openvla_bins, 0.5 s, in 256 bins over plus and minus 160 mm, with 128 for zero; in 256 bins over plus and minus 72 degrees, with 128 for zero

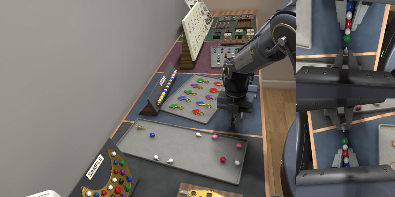R 343 64 908, -15 99 3, -87 -15 46, 15. L 307 91 848, 14 84 53, 88 15 -46, 12. Base. Camera 1440, -14 -84 -53

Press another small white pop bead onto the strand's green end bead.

128 128 128 128 128 128 0 131 133 136 128 128 128 0 128 128 128
